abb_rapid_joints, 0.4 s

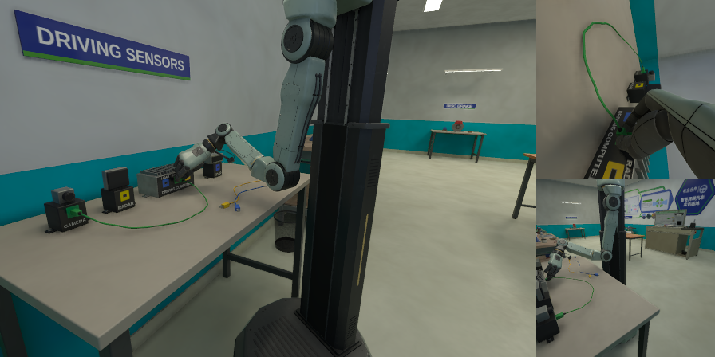R joints 77 5 111 48 -88 -111, 344 -442 61, 34 -57 -75, 86 50 1, 0, tips 21 46 148, 21 75 150, 8 54 75, -13 52 67. Torso joints 637. Base. Camera 600 628 351, -52 -81 -26, -85 53 3
MoveAbsJ [77.5,4.8,111.2,48.0,-88.2,-111.2], vmax, fine, tool0;
g_MoveTo 0.0;
Set_thumb [21.4,45.5,147.9];
Set_index [20.6,74.9,150.4];
Set_middle [8.3,54.3,75.4];
Set_ring [-13.5,51.7,67.2];
Set_torso [637.0];
Set_base [0.0,0.0,0.0];

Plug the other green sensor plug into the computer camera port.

MoveAbsJ [77.5,4.7,111.2,47.9,-88.2,-111.2], vmax, fine, tool0;
g_MoveTo 2.6;
Set_thumb [21.2,43.5,148.4];
Set_index [20.6,76.6,150.6];
Set_middle [8.2,54.0,76.2];
Set_ring [-13.5,51.1,67.3];
Set_base [0.1,0.0,0.0];
